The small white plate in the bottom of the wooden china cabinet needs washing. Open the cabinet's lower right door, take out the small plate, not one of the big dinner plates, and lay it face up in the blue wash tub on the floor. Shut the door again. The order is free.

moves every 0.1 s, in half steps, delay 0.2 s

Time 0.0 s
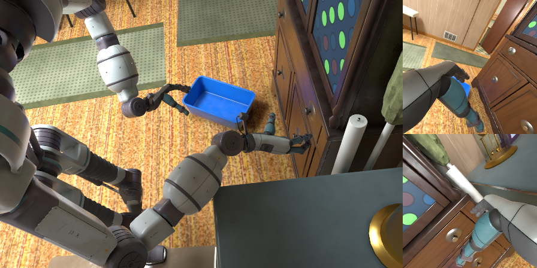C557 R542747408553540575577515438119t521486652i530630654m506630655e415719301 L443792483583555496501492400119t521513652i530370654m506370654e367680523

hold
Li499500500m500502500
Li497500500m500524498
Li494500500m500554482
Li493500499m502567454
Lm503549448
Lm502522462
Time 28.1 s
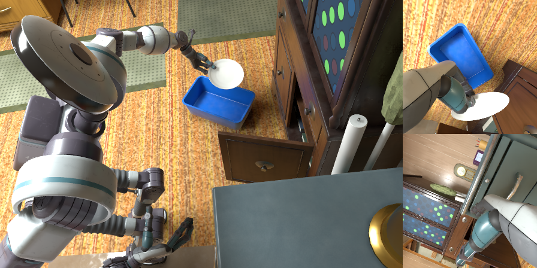C557 R436763340532478592594500467119t521486652i530630654m506630655e309725248 L469846579584527454524404487000t521459652i528441654m507439653e365739530

R500504500 L498502499
R498512499e513506485 L497512501e500510500
R498524499e523514476 L498524499e501522503
R500536500e525524475 L498536499e501532503
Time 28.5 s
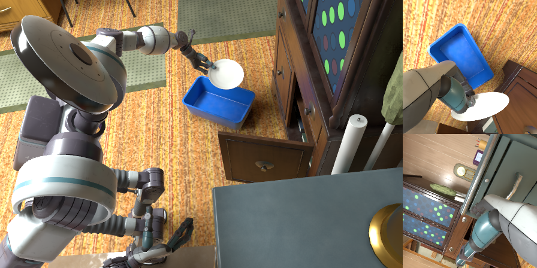C557 R436764339532479592594500467119t521486652i530630654m506630655e311726247 L469848579584528454524404487000t521459652i528441654m507439653e366740530

R500546500e525532480 L500544500e502540501
R500554500e527538481 L497554501498500499500e505550498
R500558500e526540482 L500556500e508554498
R500552500e521536487 L500550500500500500500e503546499
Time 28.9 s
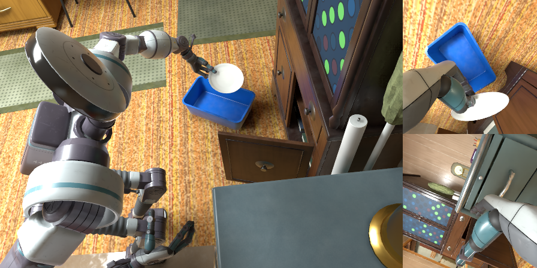C557 R435774339532478592594500467119t521486652i530630654m506630655e316732242 L469858579584528454524404487000t521459652i528441654m507439653e367748530

R500544500e519532487 L500542500e499540502
R500540500e518530489 L500538500e499538502
R501542498e518530489 L500540500e500540500
R502542501499500502500e518532489 L500540500e500542500
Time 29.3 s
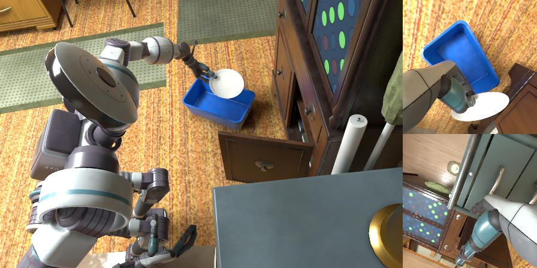C557 R435784340532479592594500467119t521486652i530630654m506630655e319738240 L469867579584528454525404487000t521459652i528441654m507439653e367755531

R500542500e518532489 L500540500e500542500
R499502497500500500500 L499498502e504500500
Le506510497
hold
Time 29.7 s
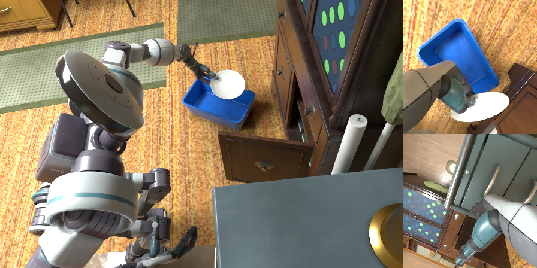C557 R435788339533479592594500467119t521486652i530630654m506630655e321743239 L469870579584528454524404486000t521459652i528441654m507439653e368760531

hold
hold
R500500500
Re477504524
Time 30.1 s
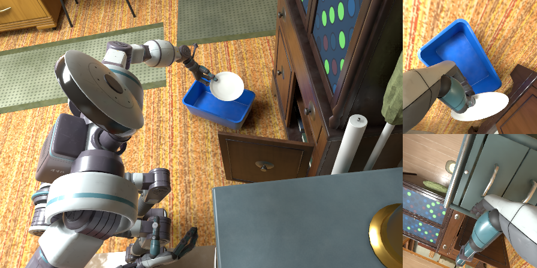C557 R436788339533479592594500467119t521486652i530630654m506630655e322743239 L469872579584528454525404487000t521459652i528441654m507439653e368760531

Re458508545
Re452508553
Re454510557
Re455510560
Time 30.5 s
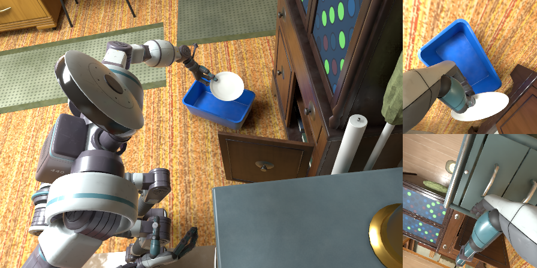C557 R436788339532479592594500467119t521486652i530630654m506630655e317744244 L469872579584528454525404487000t521459652i528441654m507439653e368760531

Re461510558
Re462510559
Re467512559
Re468510558
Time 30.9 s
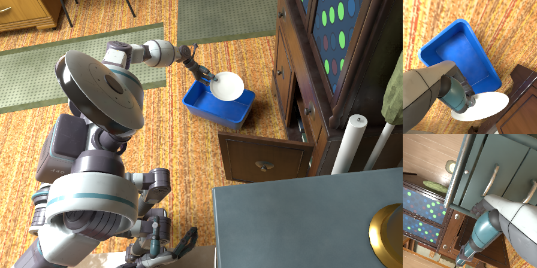C557 R436788339533479592594500467119t521486652i530630654m506630655e306746259 L469872579584528454525404487000t521459652i528441654m507439653e368760531

Re478508543
hold
R500500500
hold
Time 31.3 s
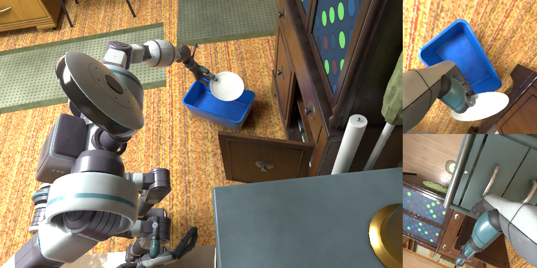C557 R436788339533479592594500467119t521486652i530630654m506630655e301748268 L469872578584528454525404487000t521459652i528441654m507439653e368760531

hold
hold
R500508500e517500470 L498508499
R500524500e537506438 L497524501e500522500
R501542498e549516429 L497540498500500500500e501534503
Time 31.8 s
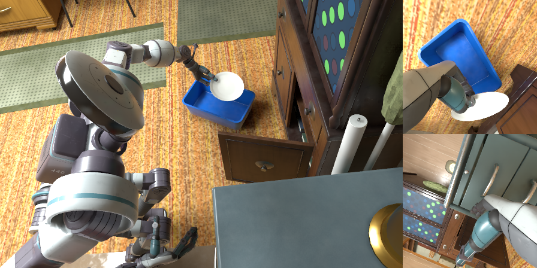C557 R436789339533479592594500466119t521486652i530630654m506630655e303748265 L469873579584528454525404487000t521459652i528441654m507439653e368761531

R501552498502500501500e552526433 L498550499e504544500
R500550500e551528442 L502548501e506548497
R500546500500500500500e545528452 L502544501e504546497
R500540500e544526454 L502538501e500540500
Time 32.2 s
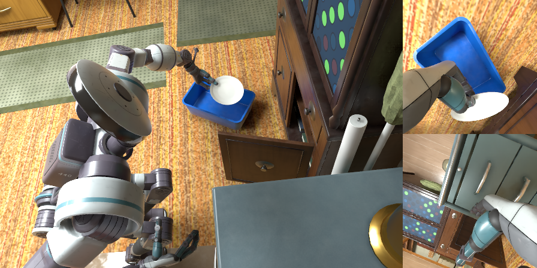C557 R436799339533478592594501466119t521486652i530630654m506630655e313753251 L468883578584529454526404486000t521459652i528441654m507439653e369769531

R500532500e544520454 L502528501e495532504
R500516500e542510457 L502512501e494518503
Re529500468
L500496500499500497500
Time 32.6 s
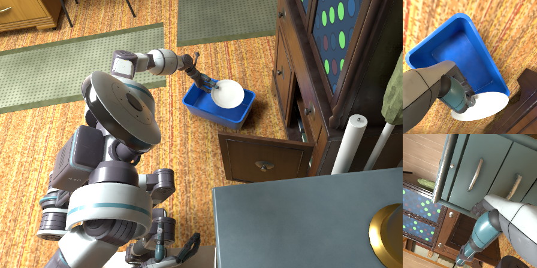C557 R436806339533479592594501466119t521486652i530630654m506630655e322757242 L469890579584529454526404486000t521459652i528441654m507439653e369776532

hold
hold
R498500499500502500500 L503518499
R496498500500506500500 L505538498500500500500
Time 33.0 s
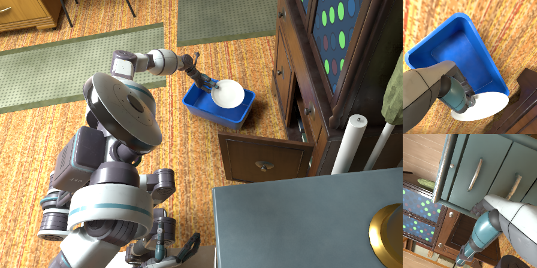C557 R436806339533479592594501466119t521486652i530630654m506630655e324756240 L469889579584529454525404486000t521459652i528441654m507439653e369776532

R495498502500508500500 L505560498501498503500
R495496502500510500500 L507572499503498506500
R496496500500510500500 L506580497507498513500
R497498501501508498500 L505580498509498517500
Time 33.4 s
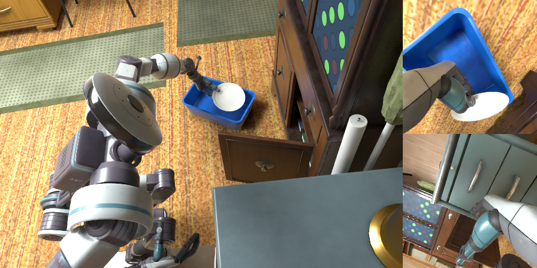C557 R435805339538479590592501461119t521486652i530630654m506630655e319756245 L470902578583532455528405485000t521459652i528441654m507439653e376785529

R498498499501506498500 L501574498509500517500t505476491i500518491
R498498499500504500500 L500562500508500514500
L500554500506500510500
L500550500506498510500i498514493
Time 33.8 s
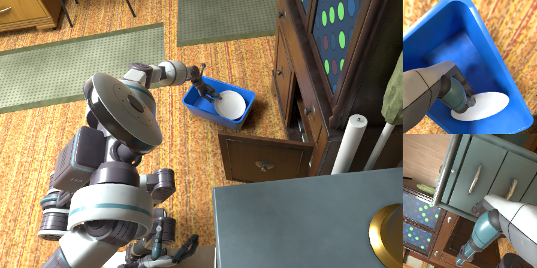C557 R435804339542479588590500457119t521486652i530630654m506630655e316756249 L470918578579544457538410480000t522459652i531441654m507439653e387793525

L503548499506498510500i497513494
L500546500506500510500
L500538500505500507500t503477492i498516493
L501532498505500507500t503483494i503517492m500503498
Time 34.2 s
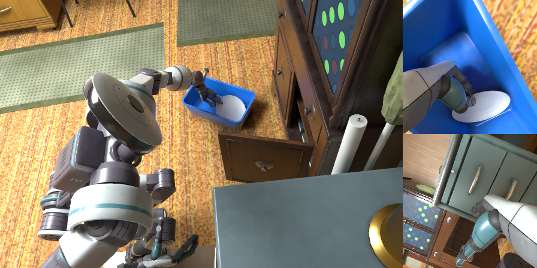C557 R435804339543479588590500457119t521486652i530630654m506630655e316756249 L470929578576551459545414476000t522458652i526439654m507440652e397800521

L500518500t501495499i501506498m500501500
L500504500t500501500i497499500m500500499
Li500499500m500499500
L499498502t500501500i500499500
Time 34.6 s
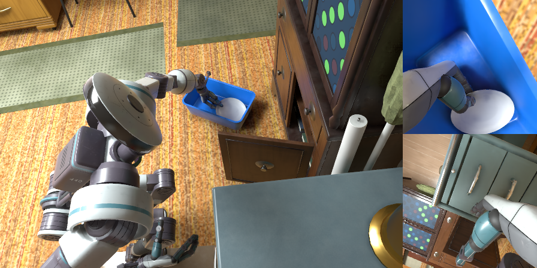C557 R435804339542479588590500457119t521486652i530630654m506630655e316756249 L470934578574554460548416474000t522458652i527439654m507439653e401802519

Lt501500500i499495501m500499500
Lt501502499i499494500m500497500
L498500499t501506500i500490499m500490501
Lt500508501i501481498m500489501
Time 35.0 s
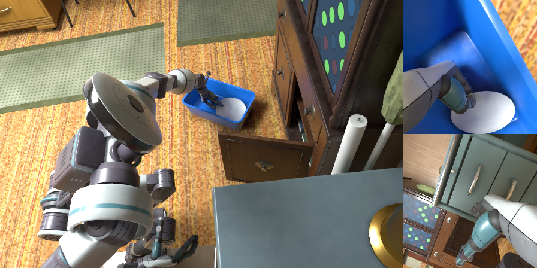C557 R435804339542479588590500457119t521486652i530630654m506630655e316756249 L470933578574554460548416474002t522461652i527439654m507437653e401802519

Lt499505501i501479498m499487501
Lt499501501i503484500m499489501
Lt499498500i502498501m499489501
Li501505502m499489502
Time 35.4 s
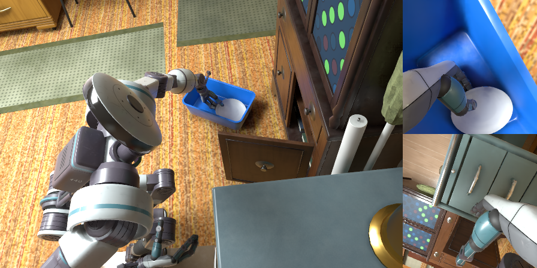C557 R434804339542478588590500457119t521486652i530630654m506630655e316756249 L471933578574554461548416474025t522468653i528418652m506427653e401802519

Lt500497500i501505502m499489502
Lt500497501i500503501m499489503
Lm499488503
L490506501t500498500m500488503
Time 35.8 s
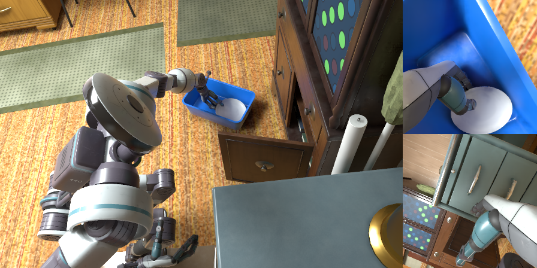C557 R434804339542478588590500457119t521486652i530630654m506630655e316756249 L471932579574555461548416474021t521465653i530422655m506425653e401802519

L481502505m500487504
L468500512m500487504
L462500515m500487504
L462500518
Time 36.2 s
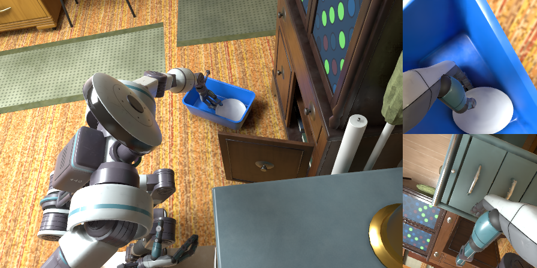C557 R434804339542478588590500457119t521486652i530630654m506630655e316756249 L468932580574555460548416474021t522463653i530422655m506422654e399801520

L466500515
L475492511
L487478507m499493501
L496460503500500500500m499497501
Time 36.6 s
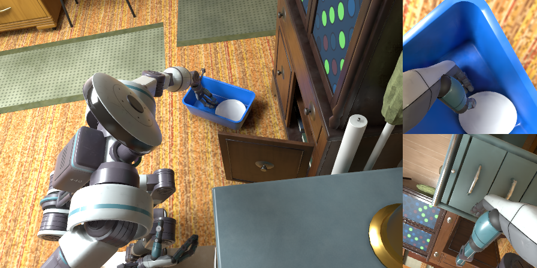C557 R435804339542478588590500457119t521486652i530630654m506630655e316756249 L461931583574555460548416474024t521463653i530422655m506416656e397800521

L500446500m500506499
L499432502500500500500m501509498
L499422502501500503500
L499412502
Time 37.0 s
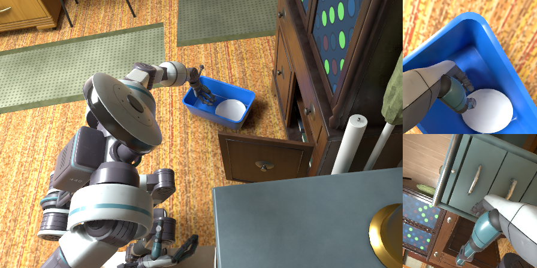C557 R435804339542478588590500457119t521486652i530630654m506630655e316756249 L461920584574555461549417474023t521462653i530422655m506417656e385788528

L499402502501500503500m500502499
L500406500501502503500
L502420501501502503500
L502434501501500503500
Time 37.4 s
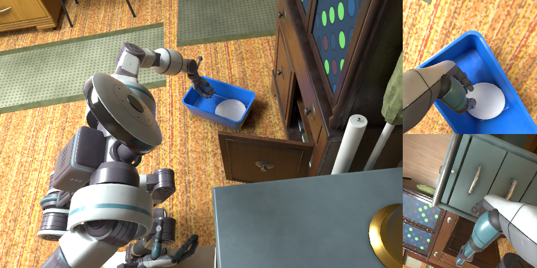C557 R435804339542478588590500457119t521486652i530630654m506630655e316756249 L460900584572558462551418473021t521463653i530422655m506421654e377765539

L502440501501500503500
L502448501
L499458502499502502500
L500470500
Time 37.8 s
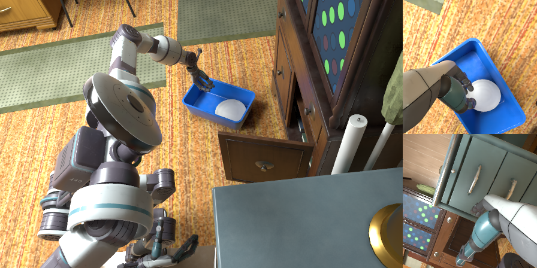C557 R435804339542478588590500457119t521486652i530630654m506630655e316756249 L461889584571560463553420472021t521463653i530422655m506421654e379750544

hold
L500496500
hold
hold
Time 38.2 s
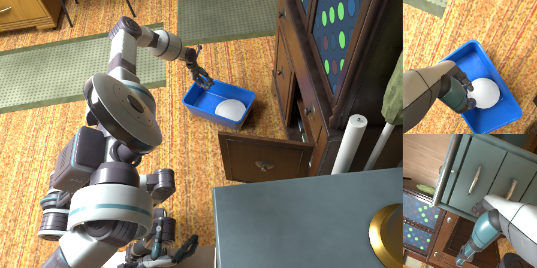C557 R435804339542478588590500457119t521486652i530630654m506630655e316756249 L461883583571560462553420472021t521463653i530422655m506421654e381742546

L501494478500502500500e485496498
L502488451498506499500e476484498
L502482428497508496500e456488493
L502478414497510496500e436498487
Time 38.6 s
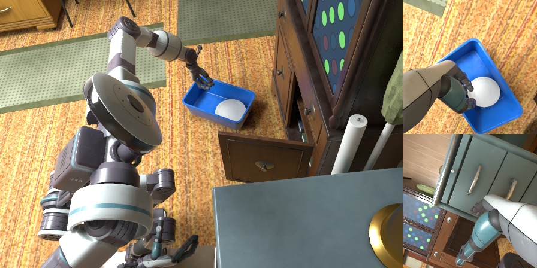C557 R435804339542479588590500457119t521486652i530630654m506630655e316756249 L461883580570560461553420472021t521463653i530422655m506421654e379742545

L502476402497510496500e441490487
L505474397496512495500e457480492
R500500500 L504474395495512493500e469480494
L504476395495510493500e472486493
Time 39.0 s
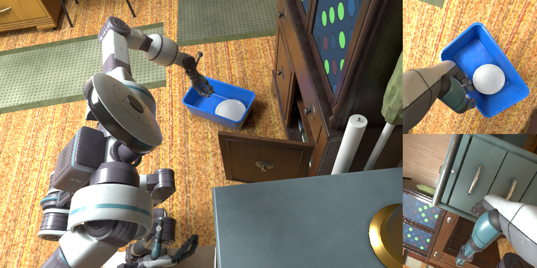C557 R435804339542478588590500457119t521486652i530630654m506630655e316756249 L462877558568557455548418469021t521463653i530422655m506421654e367737543

L504476395494508494500
L504478395494508494500
L502478394494508494500
L505478393495508493500
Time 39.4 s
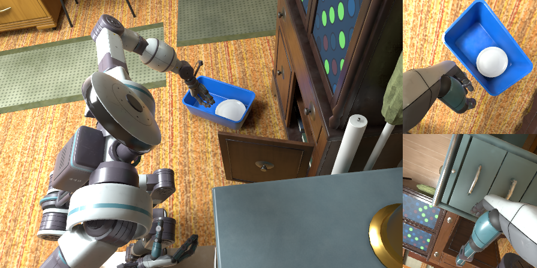C557 R434804339542478588590500457119t521486652i530630654m506630655e316756249 L462872538568553449543415468021t521463653i530422655m506421654e363734543

L503480392495508493500
Re500500500 L504480395492508493500e502492501
L504480395492506493500e505494503
L503480392492506493500e508502502
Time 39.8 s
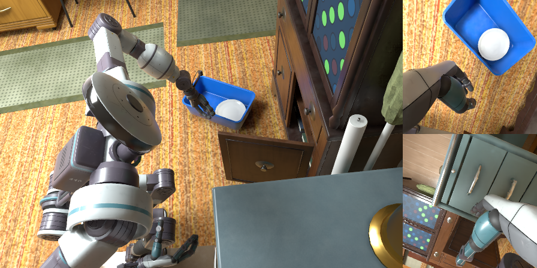C557 R434805339542478588590500457119t521486652i530630654m506630655e316756249 L463867511567547443536412470021t521463653i530422655m506421654e361731542

L503480392492504493500
L503482392493504492500
L505482393491504491500
L503482392491504492500
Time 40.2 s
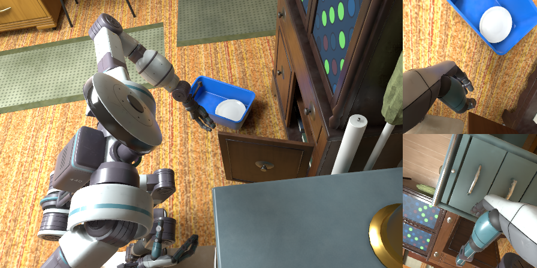C557 R435804339542479588590500457119t521486652i530630654m506630655e316756249 L464862488568541439531409473021t521463653i530422655m506421654e361734542

L503482392492504493500e478556483
L503482392493504492500e473564478
L503484392493504492500e470574472
L501486393492504493500e464584462
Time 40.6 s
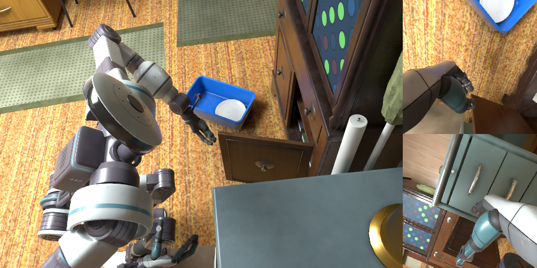C557 R434804339542479588590500457119t521486652i530630654m506630655e316756249 L465858464569533435524406477021t521463653i530422655m506421654e355747538

L496488392493504496500e460590452
L493492390495504497500e461596443
L491494389e462602433
L496498392e470606426
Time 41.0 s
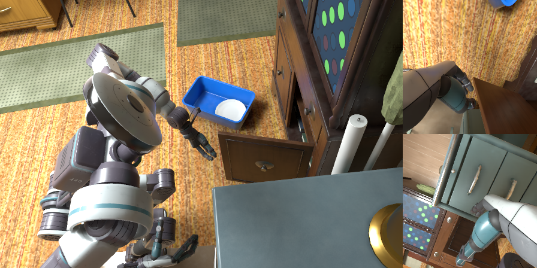C557 R434804339542479588590500457119t521486652i530630654m506630655e316756249 L465855440568528432520404481021t521463653i530422655m506421654e346767527

L527498407e501610432
L560500426e539610444
L580502455e565594466
L582500480e573568484
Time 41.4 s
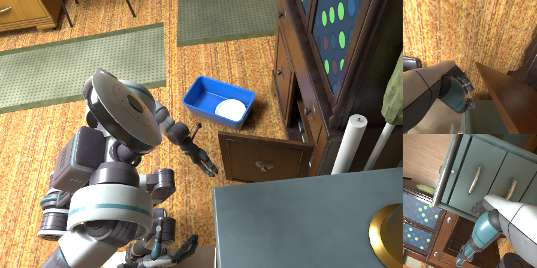C557 R434804339542478588590500457119t521486652i530630654m506630655e316756249 L468854422569527432520404481021t521463653i530422655m506421654e343786514

L567500508e560532504
L546500528503500499500e538502519
L527500542
L518500549503498499500
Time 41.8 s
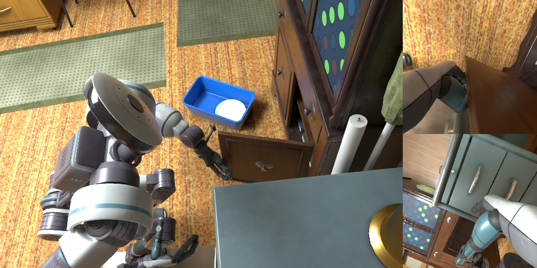C557 R434804339542479588590500457119t521486652i530630654m506630655e316756249 L484854420568528433520404481021t521463653i530422655m506421654e358801510

L514500553504498500500
L515500559507498499500
L521500569510496499500
L528500577514492496500
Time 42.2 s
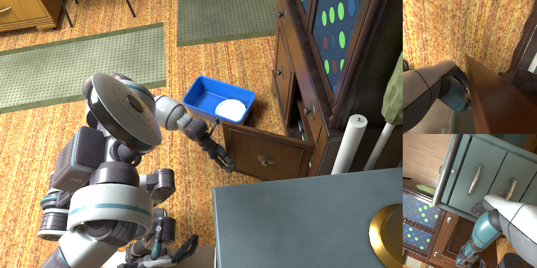C557 R435804339542478588590500457119t521486652i530630654m506630655e316756249 L488854431569530434520405477021t521463653i530422655m506421654e360794517

L536498582515492497500
L543498584515492497500e521480523
L549500580515492497500
L556500575516492500500
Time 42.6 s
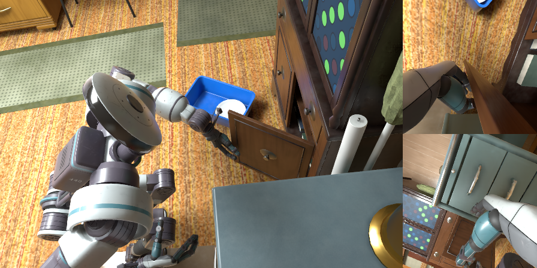C557 R434805339542478588590500457119t521486652i530630654m506630655e316756249 L496854449573535441519407469021t521463653i530422655m506421654e362789522

L564498570516492500500
L569498564516492500500
L576498556516494500500
L580498549516494500500
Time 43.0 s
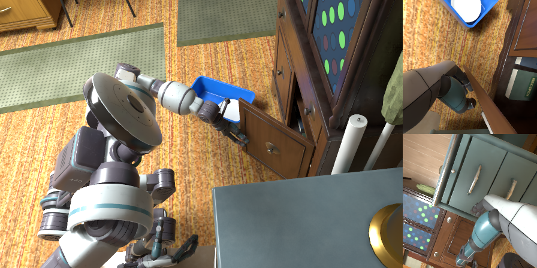C557 R434804339542479588590500457119t521486652i530630654m506630655e316756249 L509854465576541450520411459021t521463653i530422655m506421654e371790524

L583500544516492500500e569526495
L586500539515492502500e579520498
L589498534515494502500e583526491
L590498528515494502500
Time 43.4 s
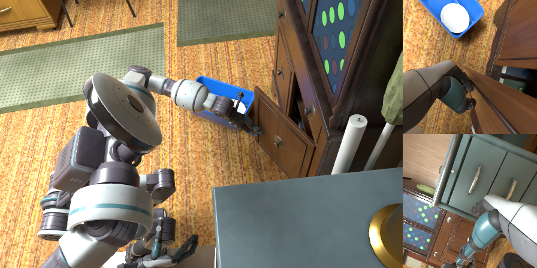C557 R434804339543479588590500457119t521486652i530630654m506630655e315756249 L527854475578546458523416450021t521463653i530422655m506421654e387795524

L592498520515494502500
L592498515517494503500
L587498508516494504500
L577498502512494502500
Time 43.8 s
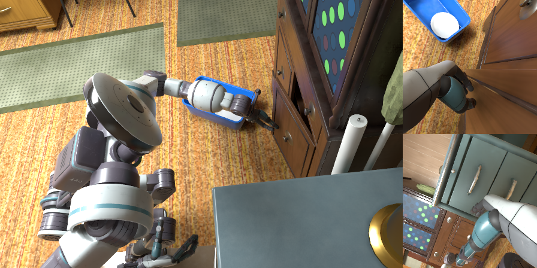C557 R434804339543479588590500457119t521486652i530630654m506630655e316756249 L545854480579551465526422443021t521463653i530422655m506421654e400801520

L557500500511496501500
L538500501
L521500500504498500500
L504498500t503505501i500498500m500498500
